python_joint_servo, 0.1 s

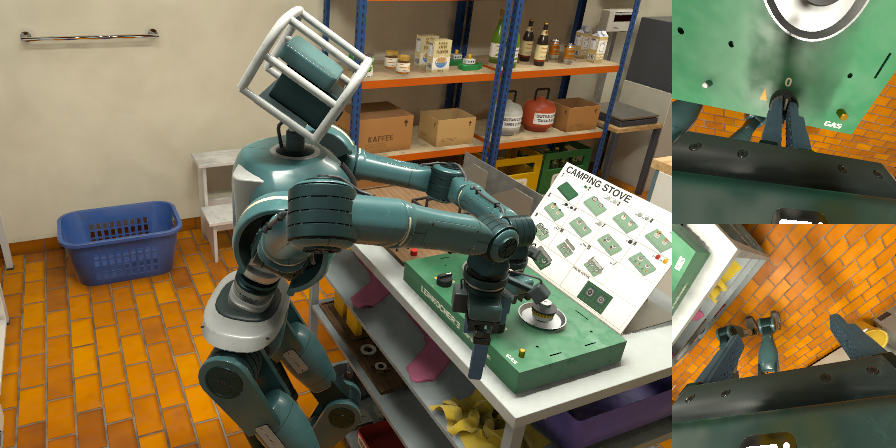R joints -23 130 23 115 -58 71 -144, 389 -304 1036, 0 0 -100, 0 -100 0, 110. L joints 82 5 -82 75 80 -95 100, 482 -35 921, 0 0 -100, 52 -86 0, 7. Torso joints 374. Base. Camera 232 -1126 1662, -9 89 -45, 99 12 4
right.servo_j([-0.399, 2.276, 0.407, 2.014, -1.006, 1.237, -2.509])
right.gripper.move(0.110)
left.servo_j([1.428, 0.090, -1.433, 1.314, 1.402, -1.657, 1.750])
left.gripper.move(0.007)
torso.move(0.374)
base.move(0.000, 0.000, 0.000)

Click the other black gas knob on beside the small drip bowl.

left.servo_j([1.423, 0.090, -1.435, 1.313, 1.398, -1.653, 1.756])
left.gripper.move(0.000)
